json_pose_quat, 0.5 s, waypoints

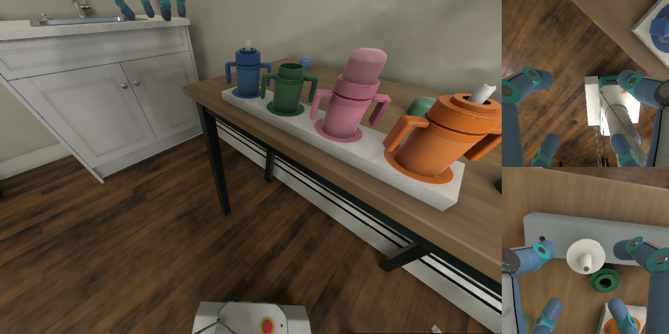R 289 -486 946, 0 1 -100, -15 99 1, 69, tips 0 -42 123, 41 0 123, 0 41 123, -41 0 123. L 573 190 986, 0 0 -100, 65 -76 0, 77, tips 0 46 122, 45 0 123, 0 -45 123, -45 0 123. Base. Camera 158 3 1001, 71 2 -71, 3 -100 0
{"right": {"position": [0.289, -0.486, 0.946], "rotation": [0.000, 0.075, -0.997, -0.003], "gripper": 0.069, "thumb": [0.000, -0.042, 0.123], "index": [0.041, 0.000, 0.123], "middle": [0.000, 0.041, 0.123], "ring": [-0.041, 0.000, 0.123]}, "left": {"position": [0.573, 0.190, 0.986], "rotation": [0.000, -0.937, -0.349, 0.001], "gripper": 0.077, "thumb": [0.000, 0.046, 0.122], "index": [0.045, 0.000, 0.123], "middle": [0.000, -0.045, 0.123], "ring": [-0.045, 0.000, 0.123]}, "base": [0.000, 0.000, 0.000]}

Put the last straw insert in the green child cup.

{"right": {"position": [0.290, -0.483, 0.926], "gripper": 0.034, "thumb": [0.000, -0.022, 0.123], "index": [0.021, 0.000, 0.123], "middle": [0.000, 0.021, 0.123], "ring": [-0.021, 0.000, 0.123]}, "left": {"gripper": 0.078, "index": [0.046, 0.000, 0.123], "middle": [0.000, -0.046, 0.123], "ring": [-0.046, 0.000, 0.123]}}
